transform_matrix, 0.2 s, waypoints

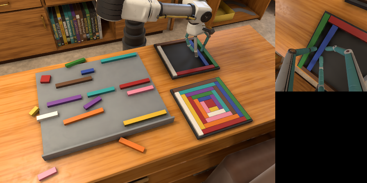R 420 191 26, 1 31 -95, -3 -95 -31, 33, tips 0 -23 200, 20 12 200, -20 12 200. Base. Camera 1135 -415 776, -58 24 -78, 33 94 4
matrix: 1.000 -0.030 0.009 0.420 -0.031 -0.950 0.310 0.191 -0.001 -0.310 -0.951 0.026; gripper: 0.033; thumb: 0.000 -0.023 0.200; index: 0.020 0.012 0.200; middle: -0.020 0.012 0.200
base: 0.000 0.000 0.000

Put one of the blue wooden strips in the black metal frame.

matrix: 0.999 -0.032 0.008 0.420 -0.033 -0.943 0.332 0.206 -0.003 -0.332 -0.943 0.026
